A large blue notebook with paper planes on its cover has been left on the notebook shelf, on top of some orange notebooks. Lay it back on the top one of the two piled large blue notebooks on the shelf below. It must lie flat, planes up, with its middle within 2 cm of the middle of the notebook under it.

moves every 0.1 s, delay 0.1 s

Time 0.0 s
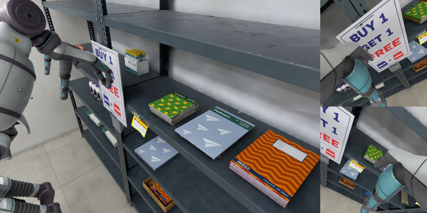C533 R442568390501600500577499564119t521486652i530630654m506630655e401588289 L380585476500600499423499436119t521514652i530370654m506370654e303548559

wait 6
Re502500500 Le500497500
hold
hold
R500502500e502501500 Le500498501
Re502500499
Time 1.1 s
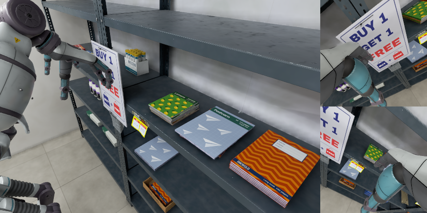C533 R442568390501600500577499564119t521486652i530630654m506630655e402588289 L380586476500600499423499436119t521514652i530370654m506370654e303547559

hold
R500501500e503500500 L500502500e499497501
Re503500500 Le499496500
hold
Re504501500 Le499496501
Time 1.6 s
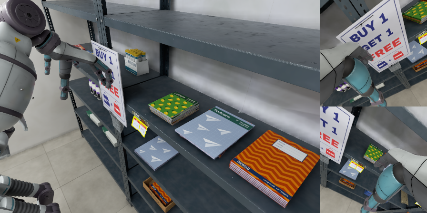C533 R442568390501600500577499564119t521486652i530630654m506630655e403588288 L380586476500600499423499436119t521514652i530370654m506370654e303545559

hold
Re505500500 Le498493500
Re505502501 Le499495501
Re505501500 Le498492500
R500501501
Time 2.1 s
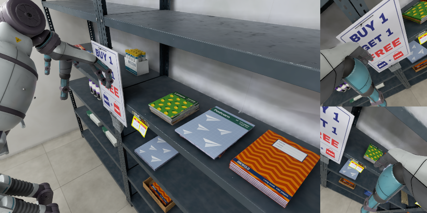C533 R442568390501600500577499564119t521486652i530630654m506630655e405589289 L380585476500600499423499436119t521514652i530370654m506370654e302542559

Re505501501 Le498494500
Re507503502 Le498493500
R500499500e508503502 Le497491499
Re508504502 L501501500e499494500
Re508505503 Le498494500
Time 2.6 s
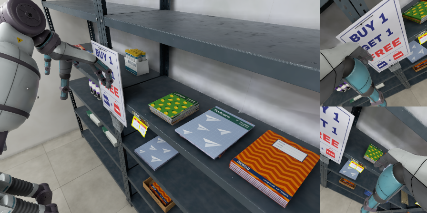C533 R442568390501600500577499564119t521486652i530630654m506630655e408590289 L380586476500600499423499436119t521514652i530370654m506370654e301539559

Re509505504 Le497493499
R500501500e511507506 Le498494500
Re508505504 Le498493500
Re501498500
Re493492495 Le497494499
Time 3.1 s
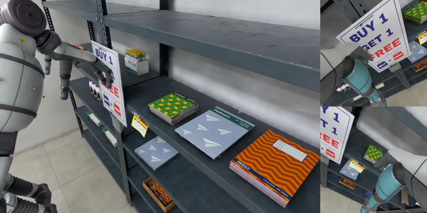C533 R442568390501600501577499564119t521486652i530630654m506630655e412593291 L380586476500600499423499436119t521514652i530370654m506370654e301536559

Re488488491 Le497494499
Re486486490 Le496493499
Re486486490 Le496493499
Re488488491 Le497495499
R500500500e490489492 Le497494499
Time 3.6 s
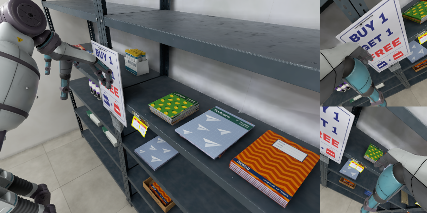C533 R442569390500600500577500564119t521486652i530630654m506630655e408588287 L380586476500600499423499436119t521514652i530370654m506370654e299532558

Re491489494
Re492490494 Le496494498
Re492491495
hold
Re495494496 Le497495498
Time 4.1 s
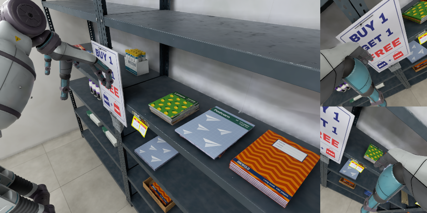C533 R442568390501600500577500564119t521486652i530630654m506630655e403583284 L380586476500600499423499436119t521514652i530370654m506370654e298529557

Re495494496 L500499500
hold
Re496495497 Le498498500
R499499500
Re496495497 Le496494497
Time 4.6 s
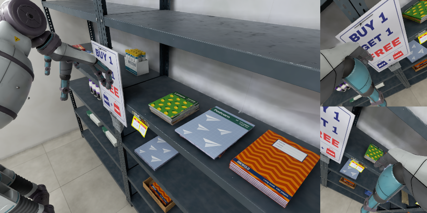C533 R442569390501600500577500564119t521486652i530630654m506630655e401581283 L380586476500600499423499436119t521514652i530370654m506370654e297528557

hold
Re497496498 Le497496498
hold
hold
Re499498499 Le499499499
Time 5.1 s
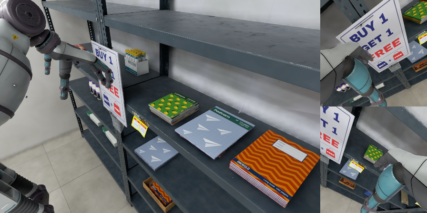C533 R442568390501600500577499564119t521486652i530630654m506630655e400579282 L380585476500600499423499436119t521514652i530370654m506370654e295526556

L500499500
hold
hold
hold
hold
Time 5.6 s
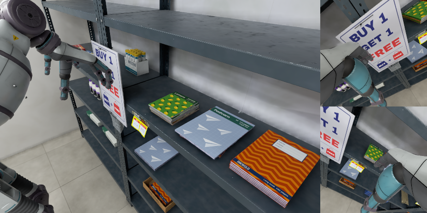C533 R442568390501600500577499564119t521486652i530630654m506630655e400578281 L380586476500600499423499436119t521514652i530370654m506370654e295526556

hold
hold
R512503503501502500500t500502501i500498501m500498500
R527506507502503499500t500505501i500494501m500494500
R542511511503505499500t500508501i500492501m500491500
R550513514503506498500t500510501i500491500m500490500
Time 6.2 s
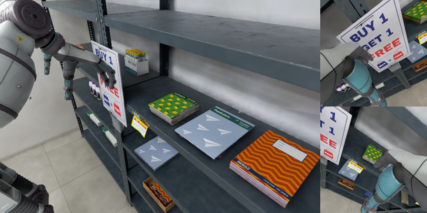C533 R446569392501600501578498562118t521489653i530626655m506628654e402579283 L380585476500600499423499436119t521514652i530370654m506370654e295525555

R555515515504507498500t500510500i500491500m500490500
R555514516504507498500t500511500i500490500m500489500
R554514515504508498500t500510500i500490500m500489500
R553514515504508497500t500511500i500490500m500489500
R554515514504508497500t500511500i500490500m500490500
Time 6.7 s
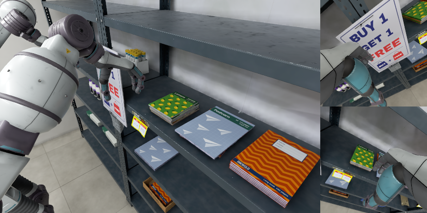C533 R473576399503600507585494552084t522505653i530610655m506610654e413585292 L380585476500600499423499436119t521514652i530370654m506370654e295525555

R554516513504508497500t500510500i500489500m500490500
R553520511504508498500t500509500i500489500m500489500
R552522509504508498500t500509500i500495500m500495500e513512515
R550524505504509498500t500502500i500495500m500495500
R549525503504510498500t500502500m500496500
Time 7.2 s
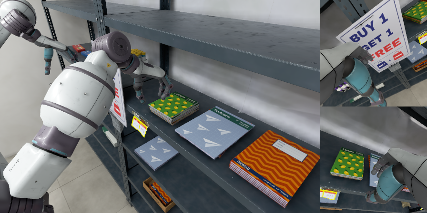C533 R499585406506599513591489540053t522521653i530594655m506594654e423594302 L380586476500600499423499436119t521514652i530370654m506370654e295525555

R549529501504510499500t500499500i500498500m500499500
R549532500504510499500t500507499i500495499m500498499
R549532501505510500500t500501500i500499500m500499500
R549529503506509501500t500501500i500499500
R549525507508508502500t499500500i500502500
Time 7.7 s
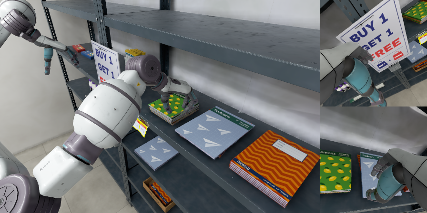C533 R524600407508598519596487524044t522525653i530589654m506591654e429601310 L380585476500600499423499436119t521514652i530370654m506370654e295525555

R549522510509507503500t500501500
R549518515511506505500
R550514519513505506500e521512543
R552510523514504507500
R552508525515503507500
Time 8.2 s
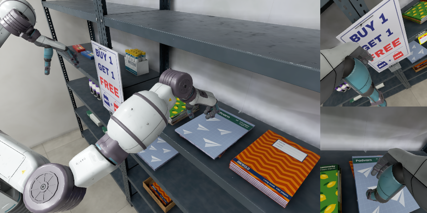C533 R548610413502594535599494512045t521525653i530591654m506591654e438609327 L380585476500600499423499436119t521514652i530370654m506370654e295525555

R551506528516502507500
R549506528516502507500 L500500501
R543504525514502506500
R534503520511502505500
R520500512506501502500
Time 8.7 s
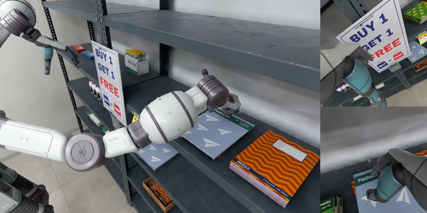C533 R572613427490581558599506509045t521525653i530591654m506591654e448606359 L380585476500600499423499436119t521514652i530370654m506370654e295525555

R508499505502501500500
hold
hold
hold
hold
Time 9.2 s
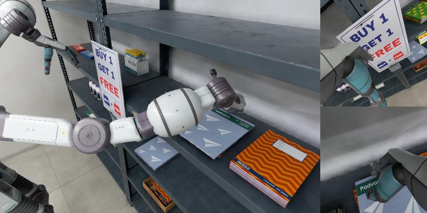C533 R577614430488577562599508509045t521525653i530591654m506591654e450601369 L380585476500600499423499436119t521514652i530370654m506370654e295525555

R510505503
R518509505
R515511506
R506510504
R501509500
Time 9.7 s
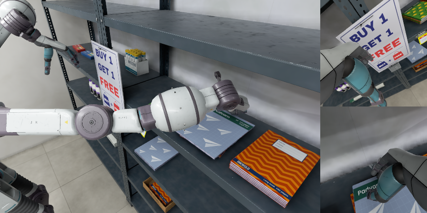C533 R582616432488577563599508509045t521525653i530591654m506591654e451593378 L380585476500600499423499436119t521514652i530370654m506370654e295525555

R501505498
R500504498
hold
hold
R501503500m499501501
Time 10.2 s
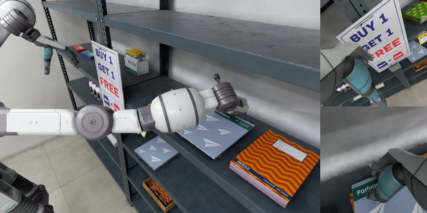C533 R582618432489577563599507509045t521525653i530591654m507590654e451595378 L380585476500600499423499436119t521514652i530370654m506370654e295525555

hold
hold
R504499505500508501500m498502501
R508497511500516501500
R513497518500521501500
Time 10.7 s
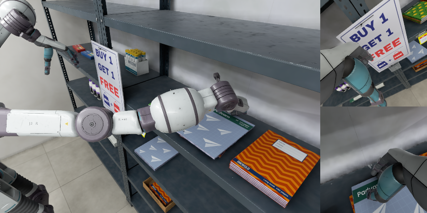C533 R583618433493578563600507502045t521525653i530591654m505590654e451596377 L380586476500600499423499436119t521514652i530370654m506370654e295525555

R516499520501520500500m500502501
R513502517500514500500
R506506509500508500500m501500500
R499505500
R493504492m501499499e498514477
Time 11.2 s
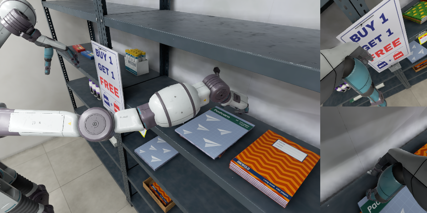C533 R589619440508577563597508478046t521525653i530591654m505592655e451600380 L380585477500600499423499436119t521514652i530370654m506370654e295525555

R489500488
R485500486
R480500485
R477501482m499499500
R475502479
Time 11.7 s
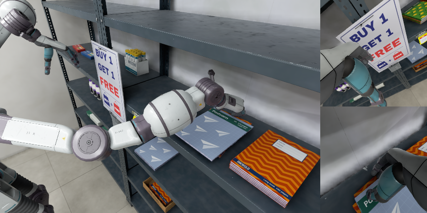C533 R582619434509577563597507477046t521525653i530591654m507592654e449608365 L380585476500600499423499436119t521514652i530370654m506370654e295525555

R475502478m499498500
R476502477
R477502479
R482502484m499498500
R488502490e494499481
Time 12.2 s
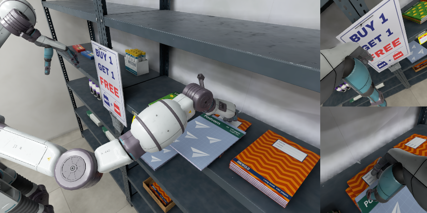C533 R570619424510577563597507477046t521525653i530591654m506592655e444615345 L380585476500600499423499436119t521514652i530370654m506370654e295526556

hold
Rm499498499
hold
hold
R500502499m499498500
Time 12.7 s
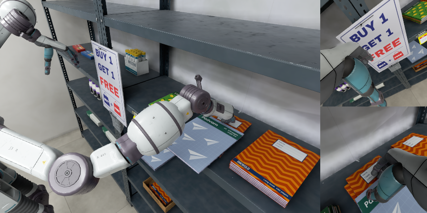C533 R568619422509577563597507478045t521525653i530591654m506591654e442614340 L380585476500600499423499436119t521514652i530370654m506370654e295526556

R499502498
R497502497
R496503496
R497503495
R498501496
R500497498m499498500
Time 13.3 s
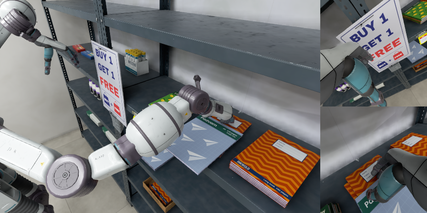C533 R566619421509577563597507478045t521525653i530591654m506591654e441614338 L380585476500600499423499436119t521514652i530370654m506370654e295525556

R501490500501501501500
R502481501502502501500
R501474497504504502500
R500474492506505504500m501501500
R498477483510506506500m501502500
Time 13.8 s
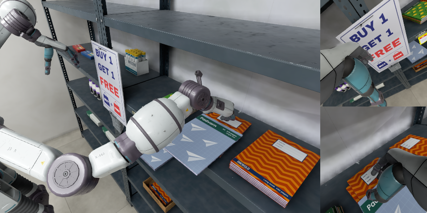C533 R567612421509576565596509475044t521525653i530591654m505589654e442613339 L380585476500600499423499436119t521514652i530370654m506370654e295525555

R495485475513505508500
R492491466516504510500
R490493462517504510500
R488492460517504510500
R487492460516504510500e483496466
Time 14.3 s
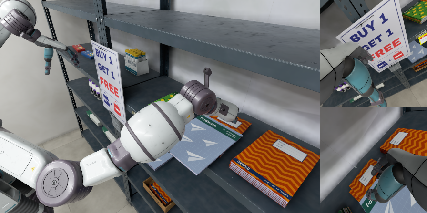C533 R564604408506560580591529471045t521525653i530591654m506591654e439612330 L380585476500600499423499436119t521514652i530370654m506370654e295526556

R487492461516504510500
R487492461517504510500
R487494461517504510500
R488494460517503510500
R488493460516503510500
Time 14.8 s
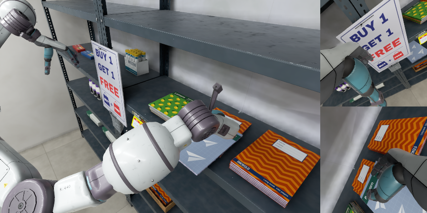C533 R557599389504535593583551477045t521525653i530591654m506591654e429610313 L380585476500600499423499436119t521514652i530370654m506370654e295526556

R487493461516504510500e475478465
R485494464515504509500e471461460
R484496469512504509500e470444462
R484499475510503508500e473434472
R482500476508504509500e473431478
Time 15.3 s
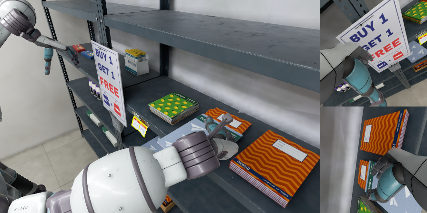C533 R550595372507511599571569488045t521525653i530591654m506591654e417595295 L380585476500600499423499436119t521514652i530370654m506370654e295526556

R478504473507505511500e470441481
R472507469507507513500
R465511468506507514500
R460512469504508515500e461465481
R456515471502508516500e460477480
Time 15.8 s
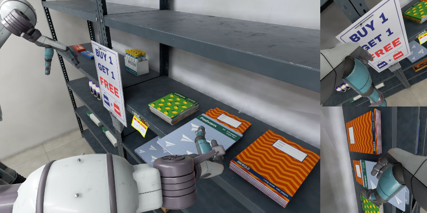C533 R539596358516499599556583492045t521525653i530591654m506591654e401566285 L380586476500600499423499436119t521514652i530370654m506370654e295526556

R456518476502508517500e461488480
R461521481503508517500e466496482
R469526488504507517500e474504485
R478531497506507515500e485512489
R486535506509507514500e493521491
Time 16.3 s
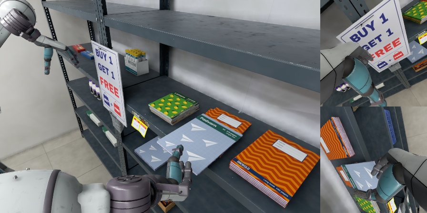C533 R519606346532500595529595491045t521525653i530591654m506591654e383560275 L380585476500600499423499436119t521514652i530370654m506370654e295525556

R494539513511507513500e500529493
R499537517511507511500e504532495
R501533517510506509500e506528498
R501524512507505507500e505520499
R500512506504503504500
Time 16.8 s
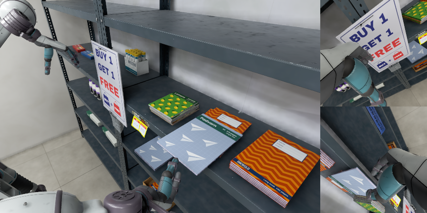C533 R516623351545491589508599506045t521525653i530591654m506591654e382573272 L380586476500600499423499436119t521514652i530370654m506370654e295526556

hold
R499501500
hold
hold
hold
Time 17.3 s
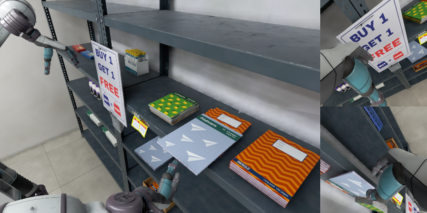C533 R517626353547489587505599509045t521525653i530591654m506591654e382576271 L380585476500600499423499436119t521514652i530370654m506370654e295525555

R509501490499496501500e508509503
R519501478499493502500
R532502466499489504500
R538502460499488505500
R538503462498488505500
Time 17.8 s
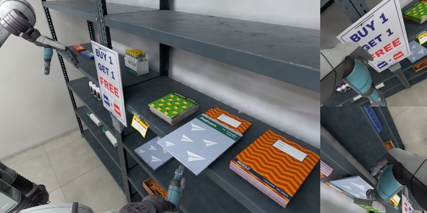C533 R523626345540492591501600508045t521525653i530591654m506591654e389580275 L380585476500600499423499436119t521514652i530370654m506370654e295525555

R533503466498489504500
R528501471499490504500
R523500475500492503500
R521500479499494502500
R515501485499496502500
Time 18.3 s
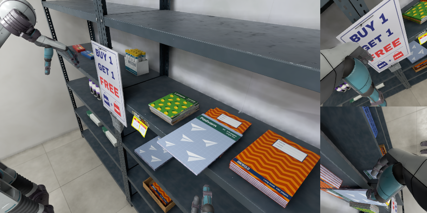C533 R538628329522497597492600505045t521525653i530591654m506591654e414591292 L380585476500600499423499436119t521514652i530370654m506370654e295525555

R508501494500498501500
hold
R499499500
hold
R500500499
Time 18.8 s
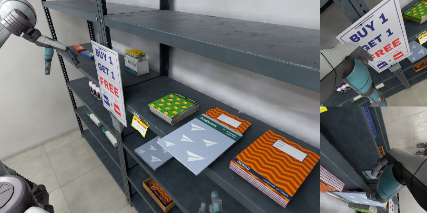C533 R541628325518497598490599505045t521525653i530591654m506591654e423595302 L380585476500600499423499436119t521514652i530370654m506370654e295525555

hold
hold
hold
hold
Re500506500
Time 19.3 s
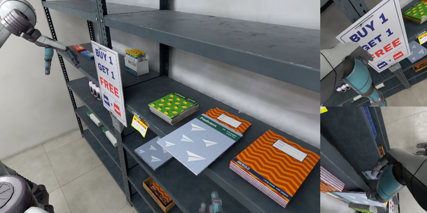C533 R542628325519497598490599505045t521525653i530591654m506591654e423595302 L380586476500600499423499436119t521514652i530370654m506370654e295525555

hold
Re501509501
hold
R500501500e502507501
Re501509501
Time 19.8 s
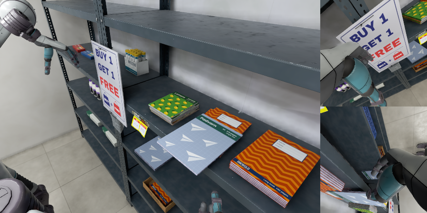C533 R542628325519498598490599504045t521525653i530591654m506591654e423598302 L380585476500600499423499436119t521514652i530370654m506370654e295525555

hold
Re501508501
hold
Re502509502
hold
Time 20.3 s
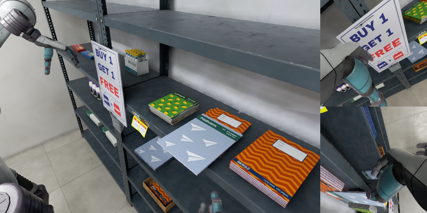C533 R541628325519498598490599504045t521525653i530591654m506591654e423602302 L380585476500600499423499436119t521514652i530370654m506370654e295525555

Re502511503
Re502512504
Re503513505
Re503512506
hold
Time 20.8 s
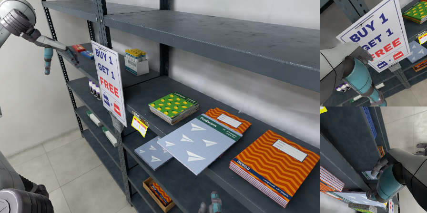C533 R541628325519498598490599504045t521525653i530591654m506591654e423607304 L380585476500600499423499436119t521514652i530370654m506370654e295525555

Re505511507
Re505511508
Re506513510
Re505511509
Re507511511
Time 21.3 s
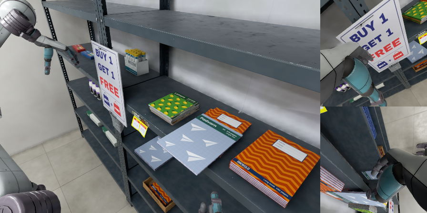C533 R541628325519498598490599504045t521525653i530591654m506591654e425612308 L380585476500600499423499436119t521514652i530370654m506370654e295525555

Re506509511
Re506508510
hold
hold
hold
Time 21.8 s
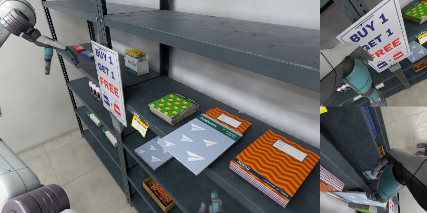C533 R541628325519497598490599505045t521525653i530591654m506591654e427616312 L380586476500600499423499436119t521514652i530370654m506370654e295526556

hold
hold
hold
R498500505500501499500e495514499
R495500509500503499500e488528495
R493501510501504498500
